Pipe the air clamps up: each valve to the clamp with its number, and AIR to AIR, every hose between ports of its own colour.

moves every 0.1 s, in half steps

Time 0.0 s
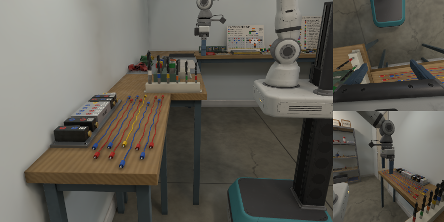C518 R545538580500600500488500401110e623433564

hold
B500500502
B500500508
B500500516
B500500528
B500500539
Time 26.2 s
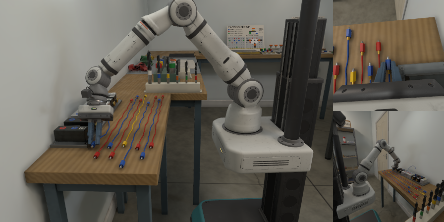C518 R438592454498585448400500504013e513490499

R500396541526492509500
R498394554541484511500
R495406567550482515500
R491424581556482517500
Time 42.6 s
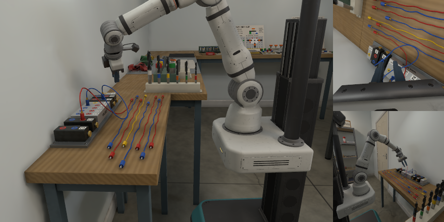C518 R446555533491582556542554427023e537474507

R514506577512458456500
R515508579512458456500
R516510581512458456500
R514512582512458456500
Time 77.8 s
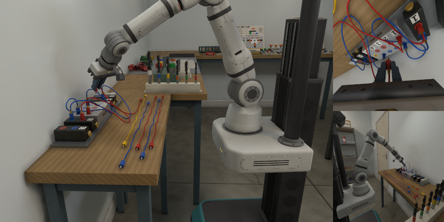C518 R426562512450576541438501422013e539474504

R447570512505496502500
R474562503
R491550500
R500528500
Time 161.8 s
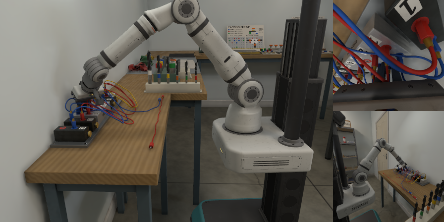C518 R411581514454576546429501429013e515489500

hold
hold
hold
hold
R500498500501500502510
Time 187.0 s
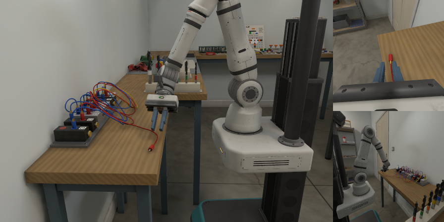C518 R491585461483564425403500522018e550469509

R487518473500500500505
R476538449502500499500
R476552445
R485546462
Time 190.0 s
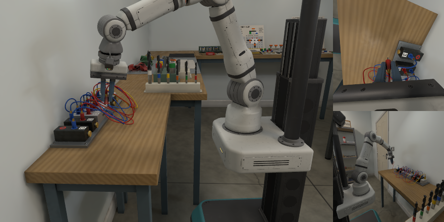C518 R447559464481597516406487468013e540474494

R405488510557478511500
R398492510556478510500
R391498511556478510500
R387512511549482509500
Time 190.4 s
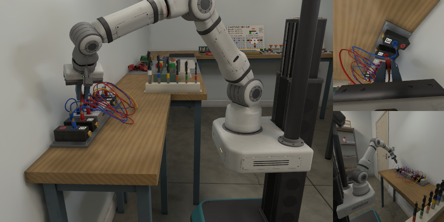C518 R426557466470582548413496451013e525486482

R389532510533488506500
R405552508518492504500
R433564508
R465562504
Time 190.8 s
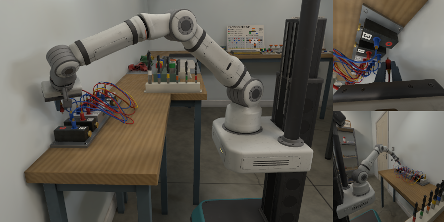C518 R409567467466575556415501447013e510501476

R487554505
R498536501
R503516501
hold
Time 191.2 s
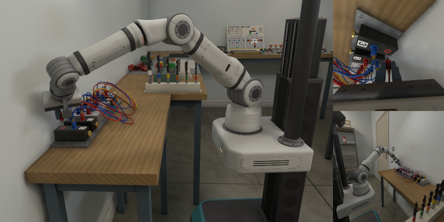C518 R408574468465576556415500447013e507504475

hold
R500500500
R500506500
R500518500
R500526500
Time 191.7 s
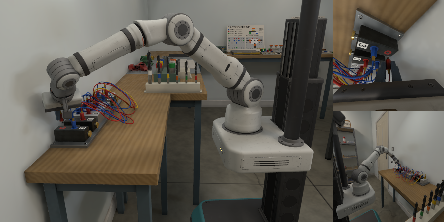C518 R408575468466576555415500447013e507505475

R500526500
R500526500499502498500
R500530500496502498500
R499538503495500496500
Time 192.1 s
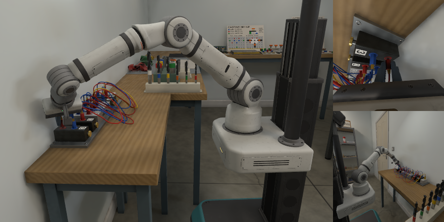C518 R408580467466576555415500448013e506506474

R499548503492500493500
R499552503491500492500
hold
R499536503496500493500
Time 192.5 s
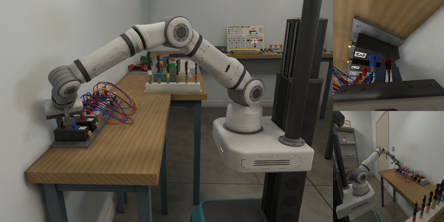C518 R408581467466577553415499447013e505507475

R501518502502500495500
R500506500503500498500
R500500500504500500500
R500496500
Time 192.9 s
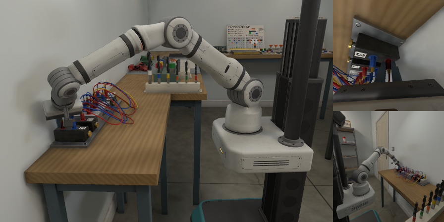C518 R408581467466576555415501447013e506507474

hold
hold
R501496502500500500510
R501496502500500500506
hold
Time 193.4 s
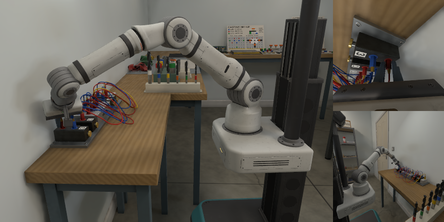C518 R408581468466576555415501447021e506507474

hold
R504490491
R515470478
R524448461
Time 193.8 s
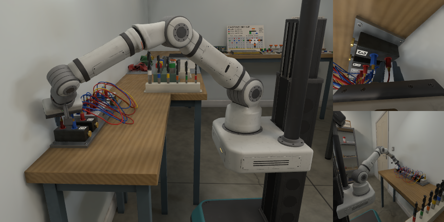C518 R409578466466576556415501447019e507506474

R532432452
R539422450
R548416459
R556418477500494500500
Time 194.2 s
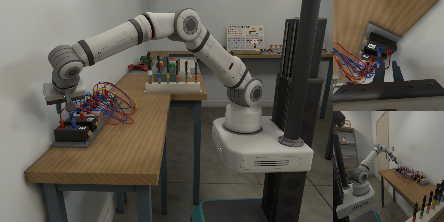C518 R417563456466576556415501447019e514500471

R562424504498484497500
R554442518498482497500
R528470514
hold
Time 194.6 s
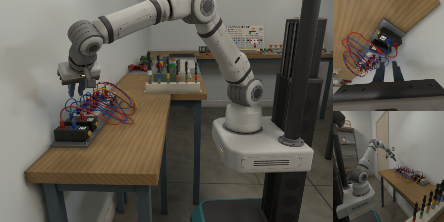C518 R427551458462577551421501439019e525488477

hold
hold
R524482523498486497540
R547466547496472493540
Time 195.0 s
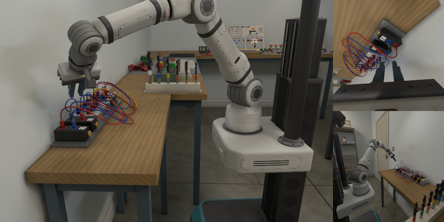C518 R428551458461577550423502437019e527486478

R563454563495464491540
R557464560495464491540
R549472555495464491540
R550472559495464491540
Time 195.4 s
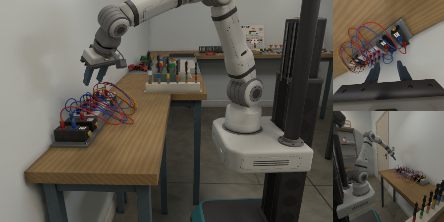C518 R439544471455581536441503419048e544473493

R550472559496464493540
R548474560496464493540
R549474562495464491540
R551472565495464491535
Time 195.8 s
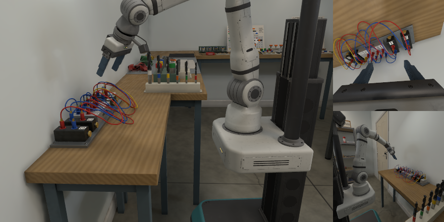C518 R450538483452585521464503407084e561467505

R552472567495464491500
R556472570496466493500
R554474566496470493500
R544478558499474494500
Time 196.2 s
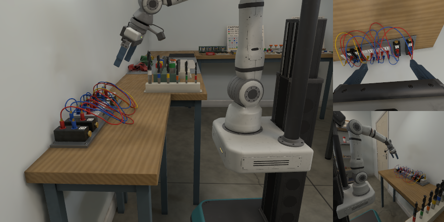C518 R461533497452588506488500401110e578465512

R526486534500484496500
R510496513
hold
hold
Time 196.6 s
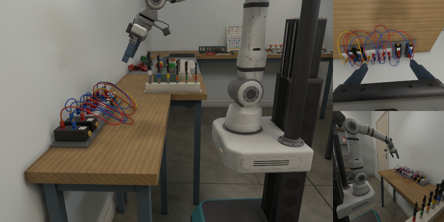C518 R464531501454589502495500400110e582465512

hold
hold
hold
hold
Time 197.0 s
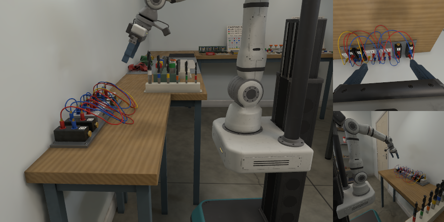C518 R464531501454589503495500400110e581465512

hold
hold
hold
hold
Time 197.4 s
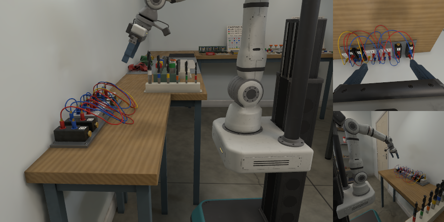C518 R464531501454589503495500400110e581465512

done
